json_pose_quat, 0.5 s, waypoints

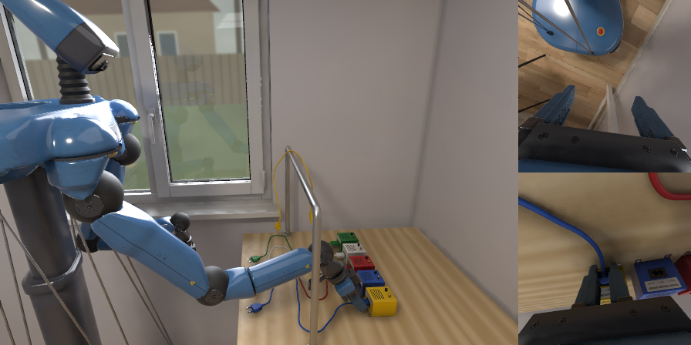R 746 -222 905, 56 -14 -82, 24 97 0, 19. L 237 200 836, 0 0 -100, 0 100 0, 94. Base. Camera 262 -878 1595, 25 92 -32, 96 -27 -3
{"right": {"position": [0.746, -0.222, 0.905], "rotation": [0.298, 0.117, 0.946, -0.037], "gripper": 0.019}, "left": {"position": [0.237, 0.200, 0.836], "rotation": [0.000, 0.000, 1.000, -0.001], "gripper": 0.094}, "base": [0.000, 0.000, 0.000]}

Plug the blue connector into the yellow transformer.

{"right": {"position": [0.743, -0.221, 0.906], "gripper": 0.040}, "left": {"position": [0.236, 0.200, 0.837], "rotation": [0.001, 0.000, 1.000, -0.001]}, "base": [-0.001, 0.000, 0.000]}
